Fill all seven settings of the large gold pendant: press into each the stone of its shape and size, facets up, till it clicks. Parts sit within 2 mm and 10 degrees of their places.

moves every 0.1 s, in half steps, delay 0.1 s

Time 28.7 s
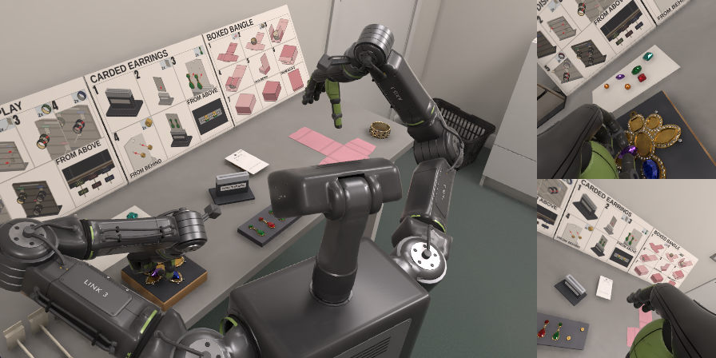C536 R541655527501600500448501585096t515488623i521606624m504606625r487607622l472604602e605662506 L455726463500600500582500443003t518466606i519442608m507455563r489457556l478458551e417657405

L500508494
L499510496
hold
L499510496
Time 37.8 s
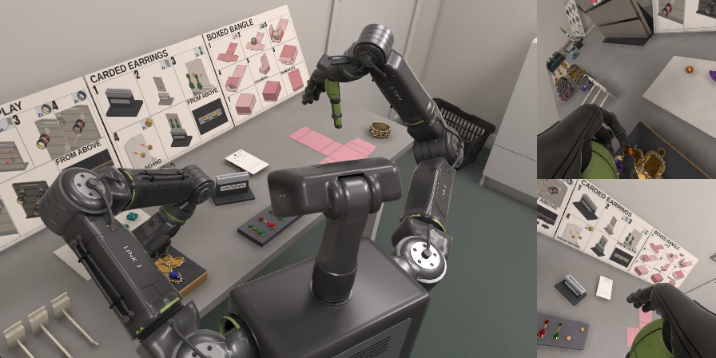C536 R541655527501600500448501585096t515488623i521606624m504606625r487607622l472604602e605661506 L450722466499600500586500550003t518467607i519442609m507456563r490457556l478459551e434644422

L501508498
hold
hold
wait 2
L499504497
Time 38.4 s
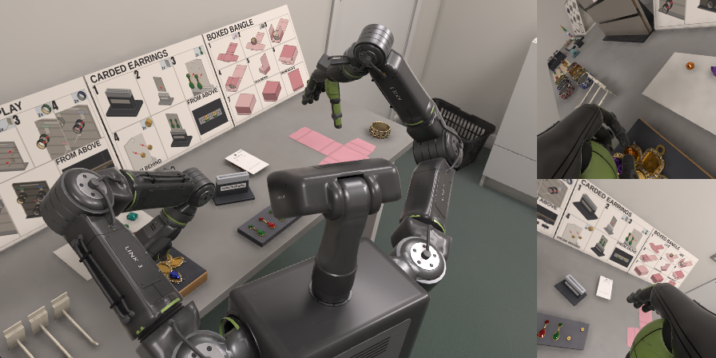C536 R541655527501600500448501585096t515488623i521606624m504606625r487607622l472604602e605662506 L450724466500600500586501551003t518467607i519442609m507456563r490457556l478459551e434645423

L499508496
L501512496
L501514498
hold
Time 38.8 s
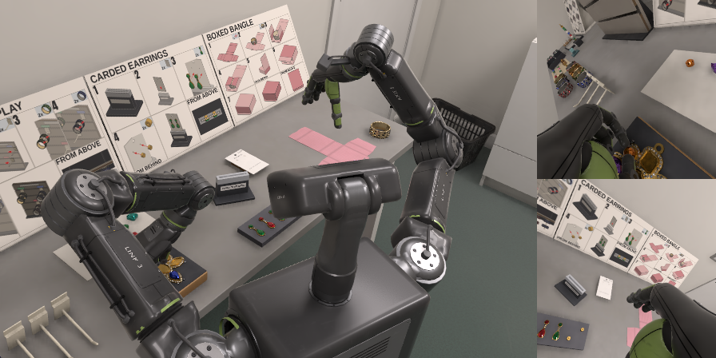C536 R541655527501600500448501585096t515488623i521606624m504606625r487607622l472604602e605662506 L450726466499600500586501551003t517467607i519442609m507456563r490457556l478459551e434646423

hold
hold
hold
L499500497t502494497i501507496
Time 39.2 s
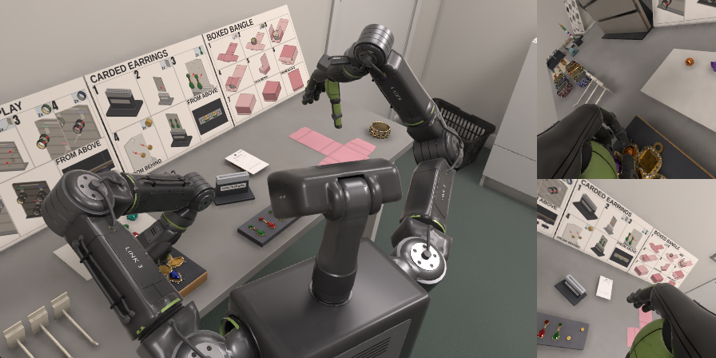C536 R541655527501600500448501585096t515488623i521606624m504606625r487607622l472604602e605662506 L450726466499600500586501551003t517467606i519442609m507456563r490457556l478459551e434646423

L499498497t501498499i500502499
Lt500501500i500499500
L499496497t500504500i500497500
L499488497t500504501i500496500
L503482499t500502500i500495500m500500502r500501501l500501501
L509486503t500499500i499497500m500501506r500500503l500501504
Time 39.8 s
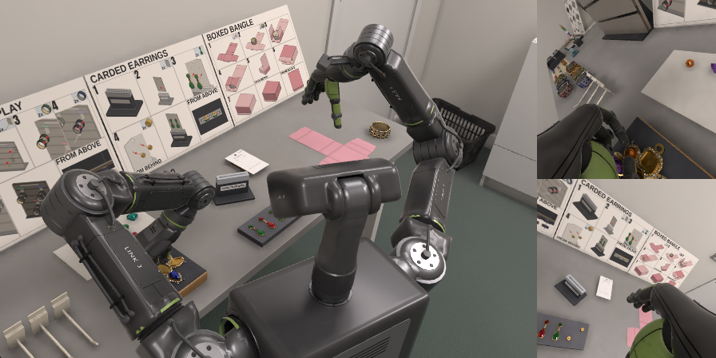C536 R541655527501600500448501585096t515488623i521606624m504606625r487607622l472604602e605662506 L450724466500600500586500551008t518470607i519438609m507456563r490457556l478459551e434645423

L517496506i499499499m500502507r500501504l500501503
L511506504i499500499m500501507r500503505l501502504
L504512499m499500505r500502506l501502503
L499510497m499499504r500500504l501501503
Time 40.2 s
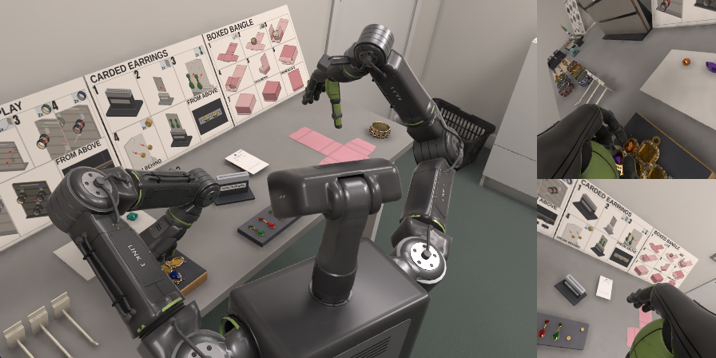C536 R541655527501600500448501585096t515488623i521606624m504606625r487607622l472604602e605662506 L453725467499600500586501551007t518469607i518437607m507457572r490460562l478461556e436646425

Li499500501r500499503
Lr500500502l500500502
hold
L501502496t500505500i499494503l500500501
L501492496i498493503
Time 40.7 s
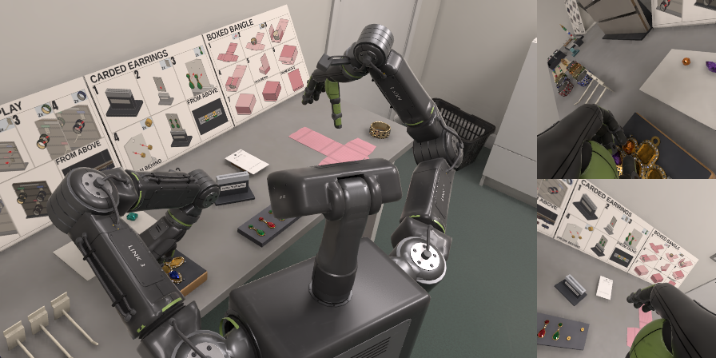C536 R541655527501600500448501585096t515488623i521606624m504606625r487607622l472604602e605662506 L453725467499600500586501551007t518469607i518438606m506457574r490459565l478461559e436646425

L499484497i498493503
L493482508501496498500i499495501
L486484523501494498500i500500499
L476490547500488500500i501502499l501500501
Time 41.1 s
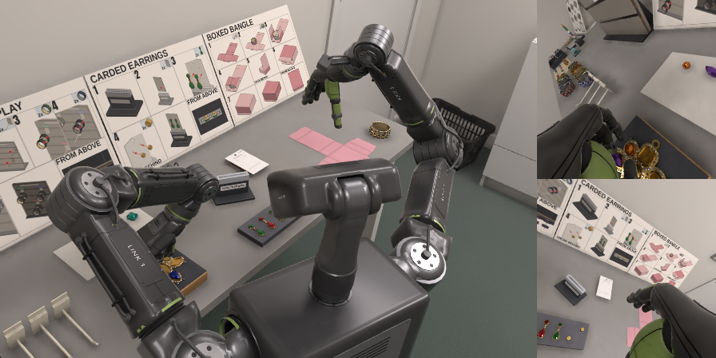C536 R541655527501600500448501585096t515488623i521606624m504606625r487607622l472604602e605662506 L451722470500600500585500553015t518473607i517430609m506456574r490459565l478461559e436646425

L465496568500482500500
L458508583500478500500e532534549
L455520586502476501500e540546557
L459532579502478501500e542560558
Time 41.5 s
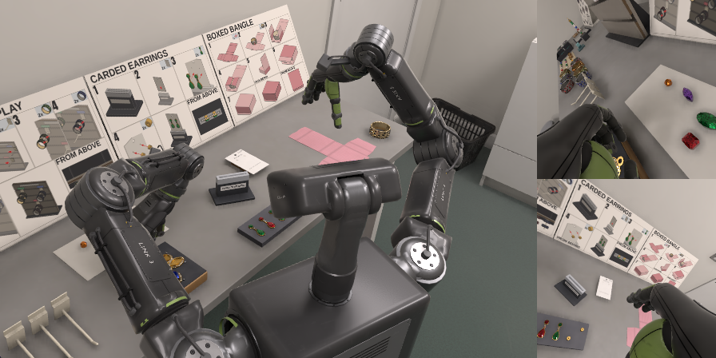C536 R541655527501600500448501585096t515488623i521606624m504606625r487607622l472604602e605662506 L443724488501600499575500566014t518474607i518432608m506456574r490459566l479461560e443653435

L463538568502482501500
L473530548502488501500
L484518528504492501500
L492516512e510530514
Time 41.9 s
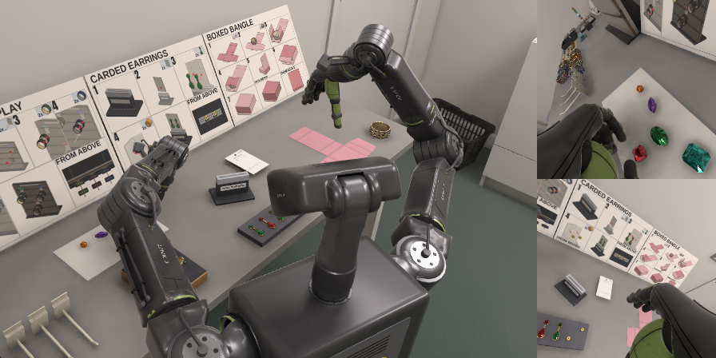C536 R541655527501600500448501585096t515488623i521606624m504606625r487607622l472604602e605661506 L437731499501600499568500574014t518474607i518432608m506456574r490459566l479461560e451665444

L497518501e500524506
L499514497e497518503
L499506497
L501502496500500500500
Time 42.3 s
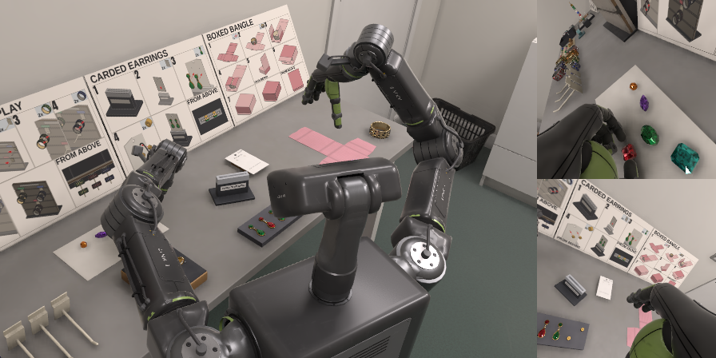C536 R541655527501600500448501585096t515488623i521606624m504606625r487607622l472604602e605661506 L436734500500600500568500574014t518474607i518432608m506456574r490459566l479461560e450669445

hold
hold
L499498497
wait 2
L499498497500502500500
L499496497
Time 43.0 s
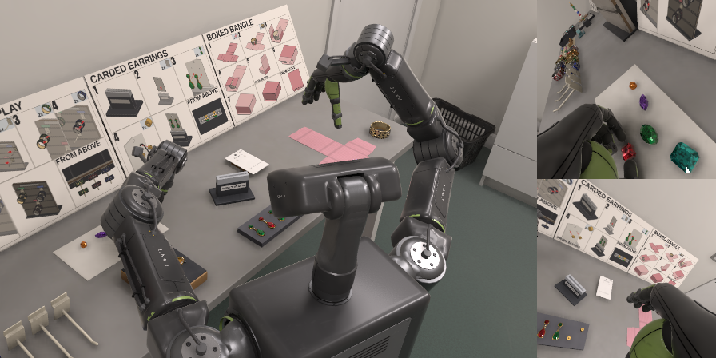C536 R541655527501600500448501585096t515488623i521606624m504606625r487607622l472604602e605661506 L436734500500600500568500574014t518474607i518432608m506456574r490459566l479461560e450669445

L499496496500502500500
hold
L499498497
hold
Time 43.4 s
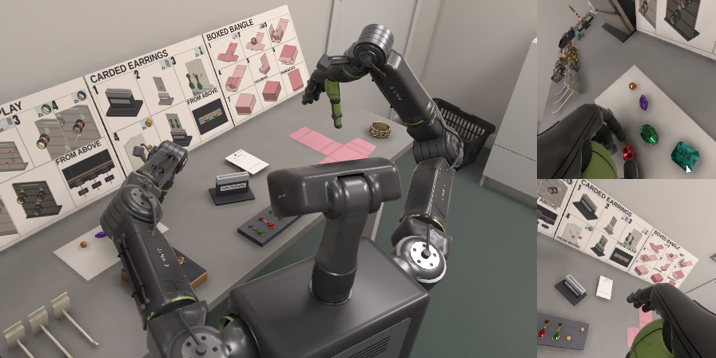C536 R541655527501600500448501585096t515488623i521606624m504606625r487607622l472604602e605661506 L436734500500600500569500573014t518474607i518432608m506456574r490459566l479461560e450669444

hold
Lt500495500i500506500
hold
L499498496
